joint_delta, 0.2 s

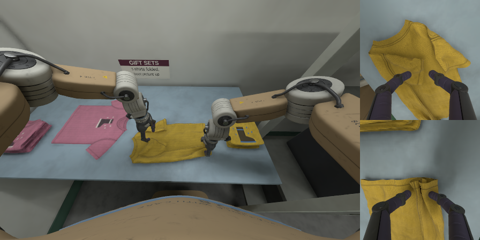R joints 82 12 -113 96 -65 -21 -6, 372 -134 30, 17 0 -99, -99 2 -17, 36, tips 0 -27 146, 0 26 146. L joints 94 14 -116 88 -62 2 -35, 414 152 85, 5 -5 -100, 94 -32 6, 36, tips 0 27 146, 0 -26 146. Torso joints 557. Base. Head 0 52. Camera 94 0 619, 61 0 -79, 0 -100 0

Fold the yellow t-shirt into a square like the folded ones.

R503496501464510515469501t500499500i500500500 L504505508497499512503501t500500500i500499500 B500500500
